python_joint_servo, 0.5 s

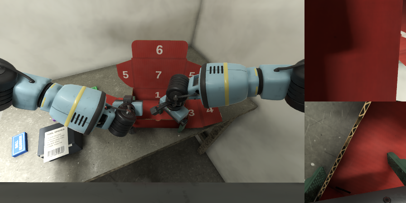R joints 109 21 -112 93 -96 66 -56, 479 -79 14, 1 2 -100, 76 65 2, 109. L joints 110 21 -126 108 12 -75 120, 563 92 61, 86 -2 -51, 3 100 1, 3. Torso joints 441. Base. Head 0 52. Camera 167 1 547, 62 0 -79, 0 -100 0
right.servo_j([1.895, 0.369, -1.952, 1.627, -1.670, 1.146, -0.982])
right.gripper.move(0.109)
left.servo_j([1.922, 0.360, -2.203, 1.892, 0.201, -1.308, 2.096])
left.gripper.move(0.003)
torso.move(0.441)
base.move(0.000, 0.000, 0.000)
head.move(0.001, 0.907)

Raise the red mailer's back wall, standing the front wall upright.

right.servo_j([1.885, 0.358, -1.955, 1.600, -1.657, 1.152, -0.993])
right.gripper.move(0.110)
left.servo_j([1.886, 0.369, -2.192, 1.896, 0.143, -1.315, 2.090])
left.gripper.move(0.005)
torso.move(0.440)
head.move(0.003, 0.905)
